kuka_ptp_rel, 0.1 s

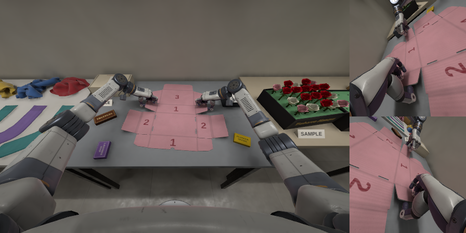R joints 48 27 -32 63 81 -74 -61, 655 -177 24, 5 16 -99, 32 93 17, 28, tips 16 17 107, 16 76 107, 6 44 74, -10 40 66, -21 39 60. L joints 65 27 -62 47 108 -68 -74, 678 158 26, 3 -17 -99, -18 97 -17, 28, tips 16 -17 107, 16 -76 107, 6 -44 74, -10 -40 66, -22 -39 59. Torso joints 635. Base. Head 0 50. Camera 128 0 563, 65 0 -76, 0 -100 0

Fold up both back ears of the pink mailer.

R: PTP_REL {A1 0.81, A2 -0.66, A3 -0.39, A4 0.97, A5 -0.67, A6 -0.25, A7 2.00}
L: PTP_REL {A1 0.54, A2 -0.09, A3 -0.11, A4 1.95, A5 -0.70, A6 0.31, A7 2.44}
